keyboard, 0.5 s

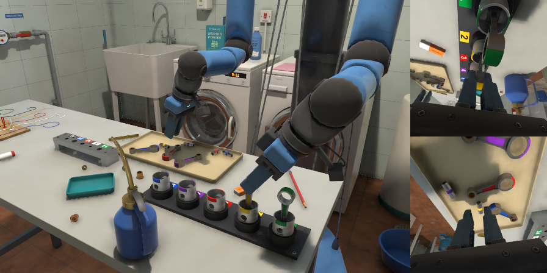R -101 376 907, -30 93 19, -54 0 -84, 20. L 88 333 542, -49 82 29, -52 -1 -86, 14. Base. Camera 441, 0 40 92, 100 0 0

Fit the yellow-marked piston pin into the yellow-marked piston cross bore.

R> a14 f42 w8 x3 L> x14
